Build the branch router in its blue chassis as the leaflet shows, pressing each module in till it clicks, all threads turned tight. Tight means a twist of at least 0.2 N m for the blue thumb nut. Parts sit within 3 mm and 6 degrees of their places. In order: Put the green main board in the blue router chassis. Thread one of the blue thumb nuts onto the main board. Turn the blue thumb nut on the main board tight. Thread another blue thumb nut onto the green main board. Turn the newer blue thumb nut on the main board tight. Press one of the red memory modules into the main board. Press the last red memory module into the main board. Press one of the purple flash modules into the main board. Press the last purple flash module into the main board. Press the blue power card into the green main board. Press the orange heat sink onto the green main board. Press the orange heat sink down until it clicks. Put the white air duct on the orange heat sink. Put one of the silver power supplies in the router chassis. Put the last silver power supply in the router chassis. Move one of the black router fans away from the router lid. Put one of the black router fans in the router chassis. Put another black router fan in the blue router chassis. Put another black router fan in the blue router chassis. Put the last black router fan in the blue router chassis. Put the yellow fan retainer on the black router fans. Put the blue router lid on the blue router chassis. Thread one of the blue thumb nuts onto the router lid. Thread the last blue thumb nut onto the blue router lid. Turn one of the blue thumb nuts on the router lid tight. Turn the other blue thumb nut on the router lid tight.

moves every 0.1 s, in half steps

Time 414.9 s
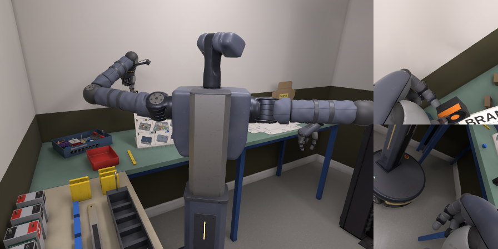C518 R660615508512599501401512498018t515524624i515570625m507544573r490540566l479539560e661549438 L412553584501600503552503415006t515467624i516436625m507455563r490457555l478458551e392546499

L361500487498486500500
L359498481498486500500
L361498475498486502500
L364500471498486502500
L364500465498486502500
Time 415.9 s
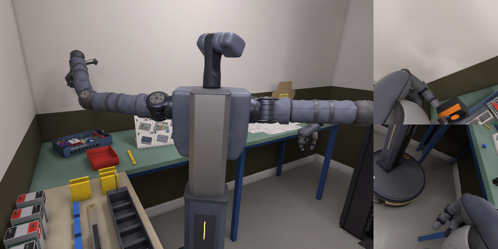C518 R660615508512599501401512498018t515524624i515570625m507544573r490540566l479539560e661549438 L338553564501600498572498431006t515467624i516436625m507455563r490457555l478458551e390550493

L387516447498488502500
L412540460498490504500
L440564474
L469582488500496502500
L488592495
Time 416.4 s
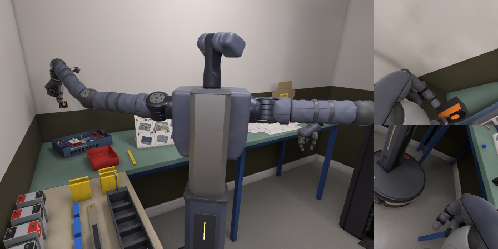C518 R660615508512599501401512498018t515524624i515570625m507544573r490540566l479539560e661549438 L317567554501600496577497436006t515467624i516436625m507455563r490457555l478458551e390550493

Re502500500 L498596500e493542455
Re502500500 L500596500e496540462
L502594502
L502592502
L500590500500500500500
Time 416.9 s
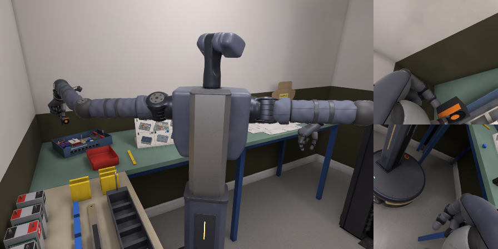C518 R660615508512599501401512498018t515524624i515570625m507544573r490540566l479539560e661549438 L317593554500600496577497436006t515467624i516436625m507455563r490457555l478458551e389559483

L500586500
L502570500
L502550500
L500524500
hold
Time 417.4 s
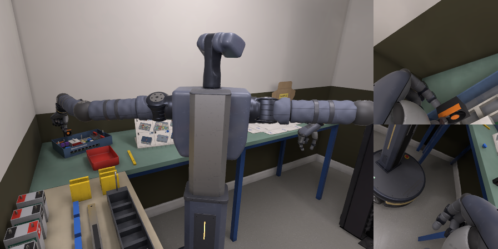C518 R660615508512599501401513498018t515524624i515570625m507544573r490540566l479539560e661549438 L317609554500600496577497436006t515467624i516436625m507455563r490457555l478458551e389561481

hold
L500498500
L500504500e502508500
L500522498
L500540498
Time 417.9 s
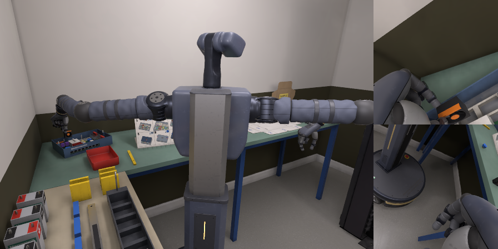C518 R660615508512599501401512498018t515524624i515570625m507544573r490540566l479539560e661549438 L317612554500600496577497436006t515467624i516436625m507455563r490457555l478458551e389562481

L498546498
L500538500
L500526500
L500514500
L500506500
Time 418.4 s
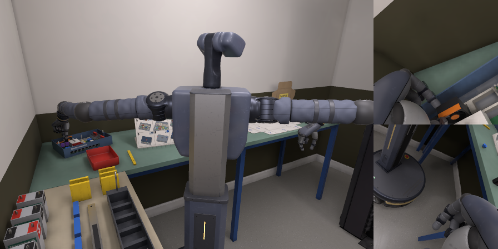C518 R660615508512599501401513498018t515524624i515570625m507544573r490540566l479539560e661549438 L317620554500600496577497436006t515467624i516436625m507455563r490457555l478458551e389562481

L500504500
L502502500
L504502502502500498500
L500502500504500494500
L496504496509500491500
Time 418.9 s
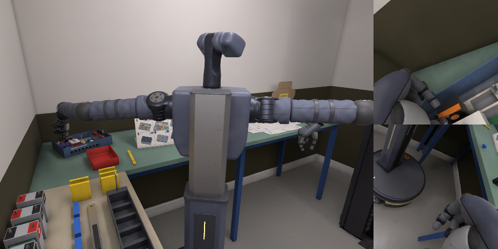C518 R660615508512599501401512498018t515524624i515570625m507544573r490540566l479539560e661549438 L317621554503600499577497436006t515467624i516436625m507455563r490457555l478458551e389562482

L496502496509500493500
L496502498
L496500502
hold
L502502498506500504500
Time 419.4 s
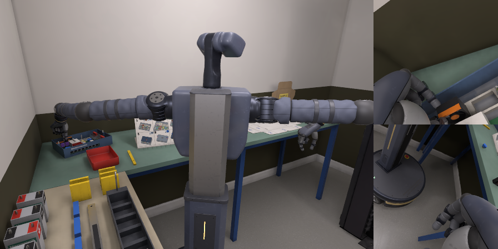C518 R660615508512599501401513498018t515524624i515570625m507544573r490540566l479539560e661549438 L316621554505600502577497436006t515467624i516436625m507455563r490457555l478458551e389562482

L504502494511500511500
L505504490513498515500
L507502492511500513500
L506502496507500509500
hold
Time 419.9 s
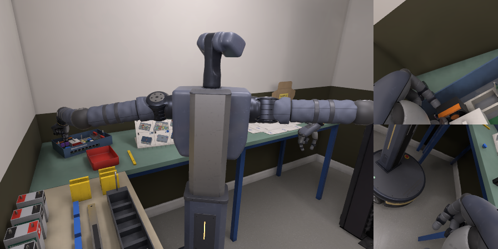C518 R660615508512599501401513498018t515524624i515570625m507544573r490540566l479539560e661549438 L317622553495599511577511437006t515467624i516436625m507455563r490457555l478458551e390567472

hold
hold
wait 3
Lt500496499i500504499
Lt499500500i500501500
Lt500502500i500498500
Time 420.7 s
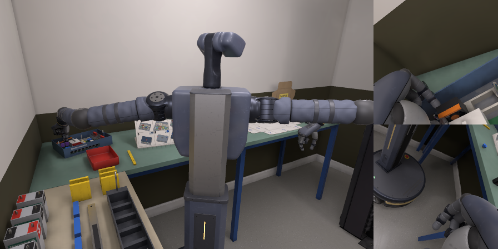C518 R660615508512599501401513498018t515524624i515570625m507544573r490540566l479539560e661549438 L317622553495599511577511437007t515468625i515435625m507455563r490457555l478458551e390567471

Lt500503500i500497500
hold
Lt500503500i500499500m500500501r500501501l500500501
L500488498t500503500i500501500m500501505r500502504l500501504
L500466498m500502507l501503504e500504494
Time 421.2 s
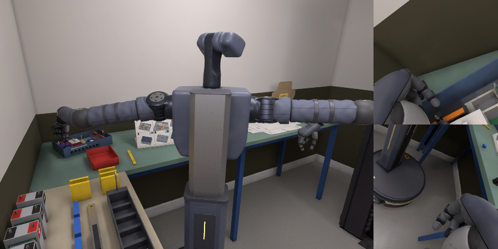C518 R660615508513599501401513498018t515524624i515570625m507544573r490540566l479539560e661549438 L317620553495599511577511437012t515472625i515433625m507456566r490458558l478459553e390567471

L500454498m500501507r500502506l501501504e503504492
L500454500m500502504r500500504
L500468500m500500502r500500503l500500502
Lm500500502r500500502l500500502
L500498500m500498503r500500502
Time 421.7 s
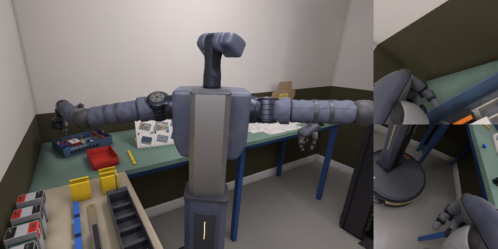C518 R660615508512599501401513498018t515524624i515570625m507544573r490540566l479539560e661549438 L317612553495599511577511437012t515472624i515434625m507458572r490459563l478460557e390567470

Lm500500502r500500502l500500502
Lm500499502r500500502
L500484500t500503500i499497500
L500458500r500501501l501500501
L502426500
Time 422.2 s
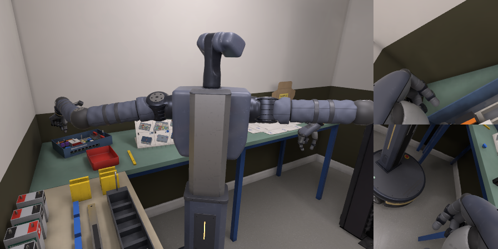C518 R660615508513599501401513498018t515524624i515570625m507544573r490540566l479539560e661549438 L317606553495599511577511437016t515475625i515431625m507456574r490460566l478460559e390566470

L502394500i500499500
L500374502l500501501
L500370502e496478538
L506372502500502500500
L516374503500504500500
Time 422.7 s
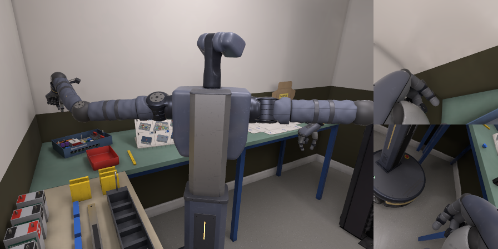C518 R660615508513599501401513498018t515524624i515570625m507544573r490540566l479539560e661549438 L318573553495599512576511436016t515475624i515431625m507456574r490460566l478461560e389560477

L545398511498508500500
L585436522498516500500
L614468530498522500500
L624490532498526500500e502518476
L628500532498526500500e501518484
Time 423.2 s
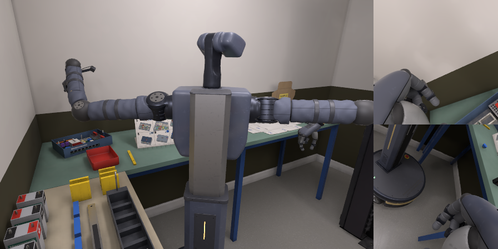C518 R660615508513599501401513498018t515524624i515570625m507544573r490540566l479539560e661549438 L344560560496599511564511424016t515475624i515431625m507456574r490460566l478461560e389560477

L628504534500526498500
L630504535500526498500
L630502533500526498500
L630502533500526498500
L630504535500528498500
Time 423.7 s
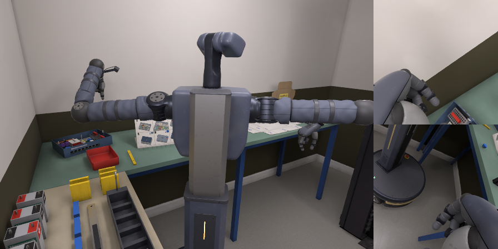C518 R660615508513599501401513498018t515524624i515570625m507544573r490540566l479539560e661549438 L378560569499599512545511411016t515475624i515431625m507456574r490460566l478461560e389561475

L628504536498528498500e500492528
L628502534498526498500
L628500534500526498500
L628504532500526498500
L628500532502526498500
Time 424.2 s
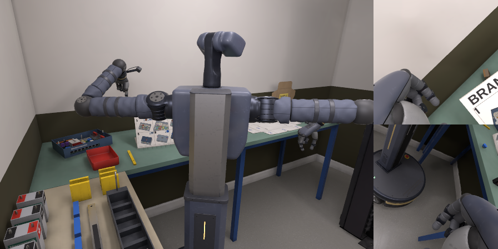C518 R660615508513599501401513498018t515524624i515570625m507544573r490540566l479539560e661548438 L412561578502599511522510403016t515475624i515431625m507456574r490460566l478461560e389556484

L626500532502526498500
L626500532500524498500
L626500532500524498500
L626500532502526500500
L626500532502526500500
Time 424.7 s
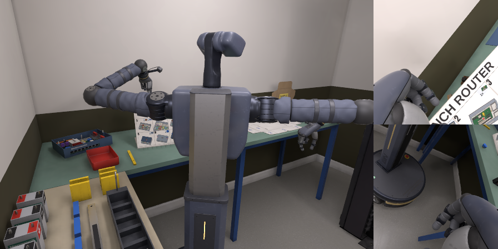C518 R660615508513599501401513498018t515524624i515570625m507544573r490540566l479539560e661548438 L447561587504599511499511401016t515475624i515431625m507456574r490460566l478461560e392547501

L626500532502526498500
L626500532502526498500e541458577
L626500532502524500500
L626498532504524500500
L626500532502526498500
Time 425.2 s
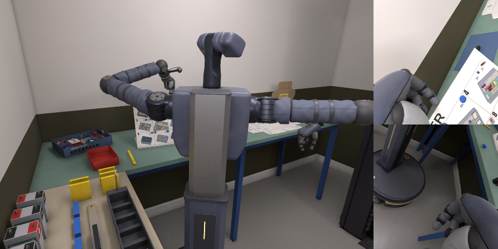C518 R660615508513599501401513498018t515524624i515570625m507544573r490540566l479539560e661549438 L481561596507599511476513404016t515475624i515431625m507456574r490460566l478461560e404537523

L624500532502526498500
L624500532504524498500e575478573
L626500532504524500500e580478567
L626500532504526500500e588480564
L626500532504526498500
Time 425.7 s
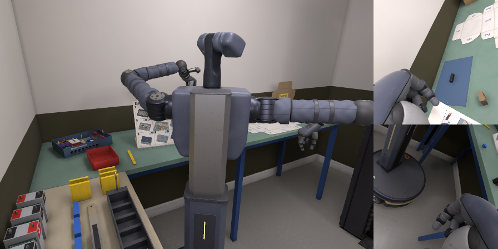C518 R660615508513599501401513498018t515524624i515570625m507544573r490540566l479539560e661549438 L515561605510599511454514413016t515475624i515431625m507456574r490460566l478461560e424531542

L626500532504524498500
L626498534504524498500
L624498534504524498500e606498541
L624500532504524500500
L626500532504526500500
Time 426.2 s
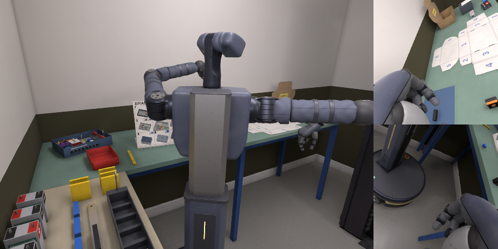C518 R660615508513599501401513498018t515524624i515570625m507544573r490540566l479539560e661549438 L549561614512599511435516426016t515475624i515431625m507456574r490460566l478461560e453531555

L626500532504526498500
L620506534504524498500
L612518531506522498500
L589540526506516498500e601528495
L553566516504510498500
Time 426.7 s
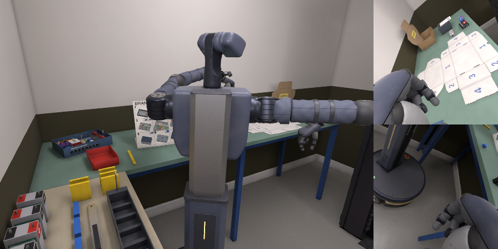C518 R660615508512599501401512498018t515524624i515570625m507544573r490540566l479539560e661549438 L578567622515598511422519440016t515475624i515431625m507456574r490460566l478461560e486538558

L519562509
L502532506
L496504504500500500500
L498498500
hold
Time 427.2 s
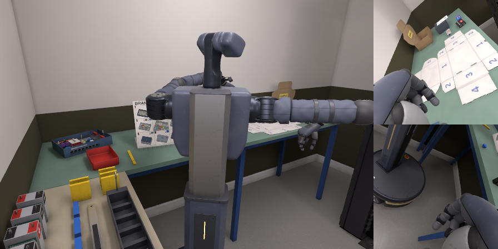C518 R660615508512599501401512498018t515524624i515570625m507544573r490540566l479539560e661549438 L580573622515598511421519441016t515475624i515431625m507456574r490460566l478461560e489542558

L500520500
L498556502
L498584502
L498592502e492544505
L498592500e492542503
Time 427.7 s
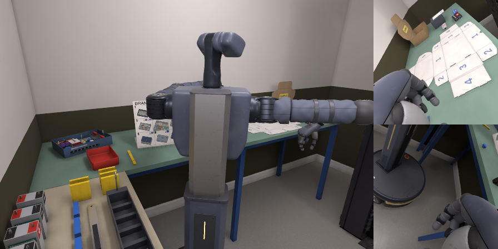C518 R660615508512599501401512498018t515524624i515570625m507544573r490540566l479539560e661549438 L580591623515598511421519441016t515475624i515431625m507456574r490460566l478461560e487550559

L500590498e498540502
L500588498
L500588500
L498578500
L498562500
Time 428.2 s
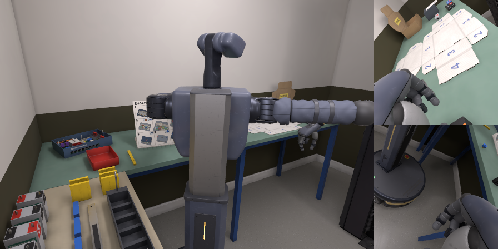C518 R660615508512599501401512498018t515524624i515570625m507544573r490540566l479539560e661549438 L579614623515598511421519441016t515475624i515431625m507456574r490460566l478461560e487562559

L500538500
hold
hold
hold
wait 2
L498500502
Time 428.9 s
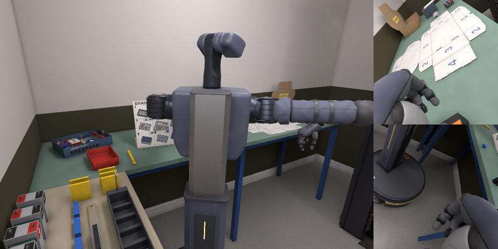C518 R660615508512599501401512498018t515524624i515570625m507544573r490540566l479539560e661549438 L580617623515598511421519441016t515475624i515431625m507456574r490460566l478461560e488565558

hold
hold
hold
L500522498
L500544498
L500550498
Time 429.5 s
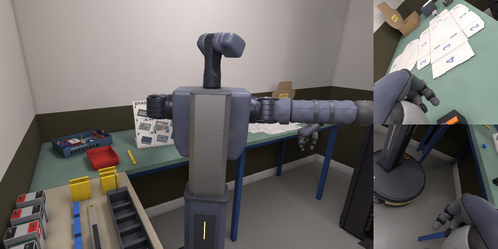C518 R660615508512599501401512498018t515524624i515570625m507544573r490540566l479539560e661549438 L579622623515598511421519441016t515475624i515431625m507456574r490460566l478461560e489568558

L500538500
L500522498
hold
hold
hold
Lt500495500i500504500
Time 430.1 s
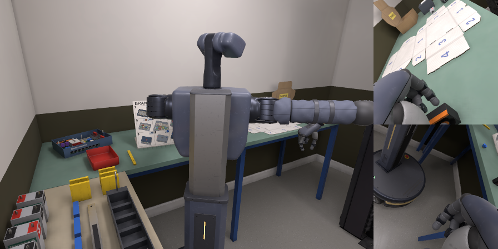C518 R660615508512599501401512498018t515524624i515570625m507544573r490540566l479539560e661549438 L579627622515598511421519441016t515475624i515431625m507456574r490460566l478461560e489571557

hold
Lt500495500i500505500
Lt500495500i500505500
Lt500496500i500505500
Lt500495500i500503500
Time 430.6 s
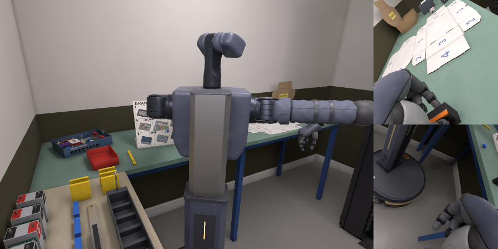C518 R660615508512599501401512498018t515524624i515570625m507544573r490540566l479539560e661549438 L579627622515598511421519441008t515469625i515436626m507456574r490460566l478461560e489571557

Lt501497499i501504499l500500499
Lt501492497i501508497m500500497r500499498l501499498
Lt501490497i502510497r500500497l501500497
Lm500500497r500500497l501499497
L500486500t501489497i502509497m500500497r500500497
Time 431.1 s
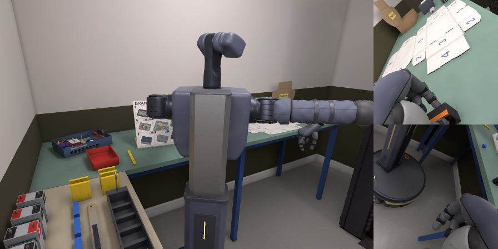C518 R660615508512599501401512498018t515524624i515570625m507544573r490540566l479539560e661549438 L579627622515598511421519441006t515468624i516438625m507456572r490460563l479461557e489571557

L500462500i501510497m500500497r500500497l501500498e492470505
L498446500m500500497r500500497l500500498
L498448498
L500464500m500500497r500500497l500500498
L500482502
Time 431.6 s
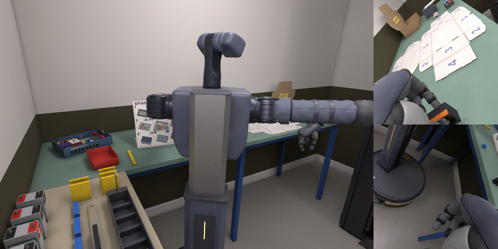C518 R660615508512599501401512498018t515524624i515570625m507544573r490540566l479539560e661549438 L579616623515598511421519441006t515468624i515438625m507456568r490460559l479460554e487564558

Lm500500497r500499498l500499498
hold
Lm500500497r499499499l500499498
L500484500
L500458500m500499498r499499499l500499499
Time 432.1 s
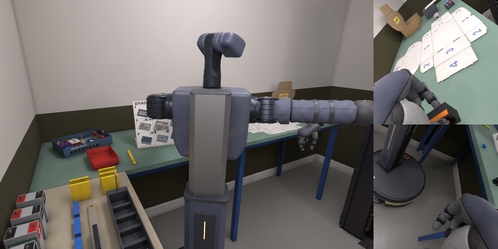C518 R660615508512599501401512498018t515524624i515570625m507544573r490540566l479539560e661549438 L579613623515598511421519441006t515468624i515438625m507456563r490459557l478459551e487563559

L500422500
L498392498
L500372498r500498499e496434500
L500366498e504428496
L500366498e511430493
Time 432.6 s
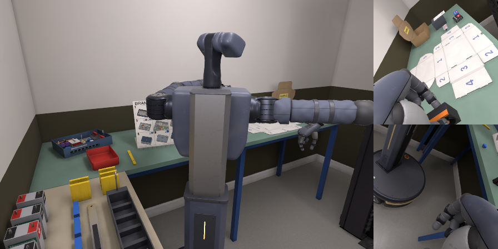C518 R660615508512599501401512498018t515524624i515570625m507544573r490540566l479539560e661549438 L579583622515598511421519441006t515468624i515438625m507455562r490457556l478458551e486549559

L500368500e519434487
L484376497500498500500e499436488
L455394489500492500500
L417422483498484500500
L387460477498478500500
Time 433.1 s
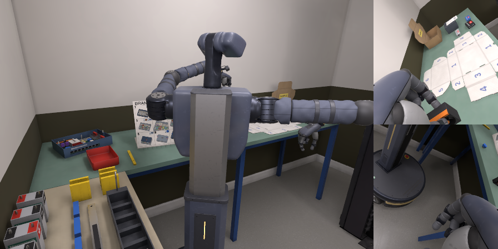C518 R660615508512599501401512498018t515524624i515570625m507544573r490540566l479539560e661549438 L568555620514598512426519435006t515468624i515438625m507455562r490457556l478458551e479533557

L371488474498474502500e366472493
L367500473498474502500e369478483
L370500471498474502500e377484474
L372502470498474502500e386492468
L372502472498474502500e392496461
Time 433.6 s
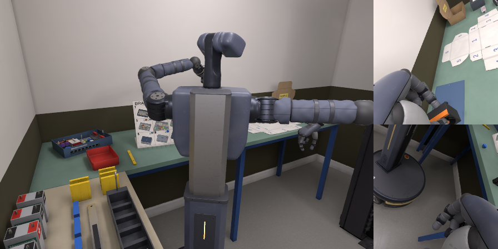C518 R660615508512599501401512498018t515524624i515570625m507544573r490540566l479539560e661549438 L533555612510598515444518419006t515468624i515438625m507455562r490457556l478458551e445528552

L368502471498472502500e399500455
L368502471498472502500e403504450
L370502471498474502500e409508446
L372502472498474502500e412514440
L370502471498474502500e418518437
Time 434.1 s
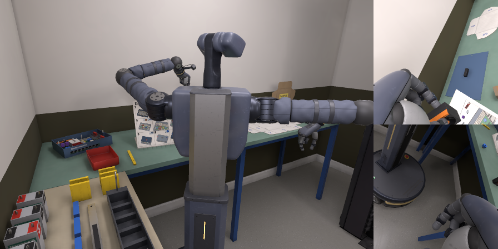C518 R660615508512599501401512498018t515524624i515570625m507544573r490540566l479539560e661549438 L498555604506599516466517408006t515468624i515438625m507455562r490457556l478458551e419529538

L369502473498474502500e422524433
L369502473500474502500e430528431
L370500471500474502500e435528426
L372500472500474502500
L372500472500474502500
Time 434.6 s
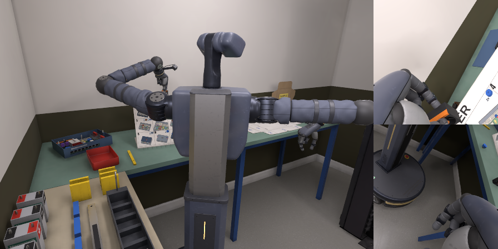C518 R660615508512599501401512498018t515524624i515570625m507544573r490540566l479539560e661549438 L463555596501599517489517402006t515468624i515438625m507455562r490457556l478458551e401537518

L372500472502474502500
L372500472502474500500
L372500472502472500500
L372498472502472500500
L372500472502474502500
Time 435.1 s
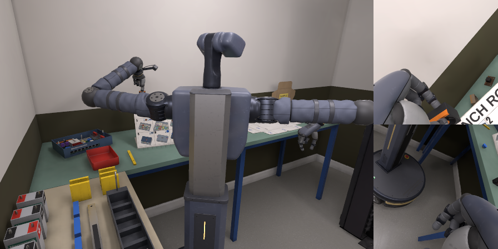C518 R660615508512599501401512498018t515524624i515570625m507544573r490540566l479539560e661549438 L428555588497598519514519403006t515468624i515438625m507455562r490457556l478458551e391548498

L371500474502474502500
L372500472502474500500
L372500472502474500500
L372500472502474500500e497530460
L372498472504474500500e500530468
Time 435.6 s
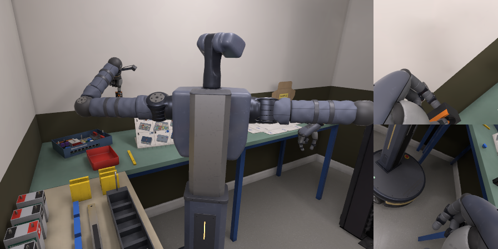C518 R660615508512599501401512498018t515524624i515570625m507544573r490540566l479539560e661549438 L393555580492598520537521409006t515468624i515438625m507455562r490457556l478458551e389557484

L372500472504474500500
L371500474504474500500
L372502472504474500500
L374498472506474500500
L374498472506472500500
